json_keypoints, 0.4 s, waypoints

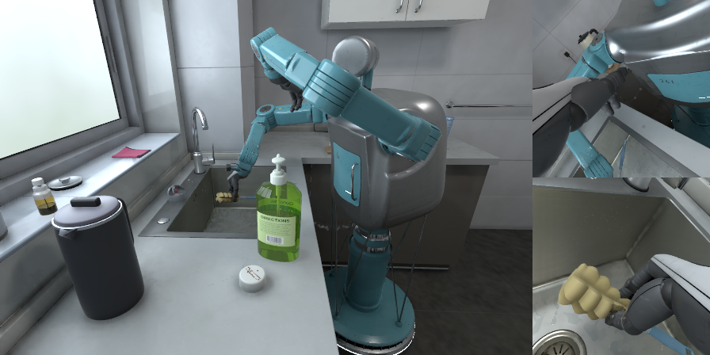R 549 -237 151, 15 25 -96, 28 -94 -20, 5, tips 14 28 124, 20 49 125, 3 48 125. L 360 -19 543, -4 9 -100, 66 75 4, 0, tips 65 -96 80, 23 -81 105, 5 -84 111. Base. Camera 624 828 695, -19 -90 -39, -98 22 -1
{"right": {"points": [530.9, -267.2, 266.0, 545.6, -225.3, 153.8, 552.6, -248.7, 148.8], "thumb": [13.6, 28.3, 124.3], "index": [20.3, 48.5, 125.0], "middle": [3.4, 48.0, 125.4]}, "left": {"points": [364.4, -29.2, 662.9, 366.2, -11.4, 543.8, 353.0, -26.4, 543.0], "thumb": [64.6, -95.7, 79.9], "index": [23.3, -80.5, 105.2], "middle": [4.8, -83.5, 110.6]}, "base": [0.0, 0.0, 0.000]}

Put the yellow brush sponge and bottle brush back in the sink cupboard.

{"right": {"points": [531.8, -251.2, 183.9, 539.5, -238.0, 64.4, 543.6, -257.6, 64.2], "thumb": [17.5, 55.3, 115.3], "index": [19.2, 31.5, 117.4], "middle": [4.9, 39.6, 120.8]}, "left": {"points": [364.2, -29.0, 663.0, 366.1, -11.3, 543.9, 352.9, -26.3, 543.2], "thumb": [63.7, -95.9, 79.3], "index": [23.4, -80.7, 105.2], "middle": [4.7, -83.7, 110.6]}, "base": [0.2, 0.0, 0.000]}
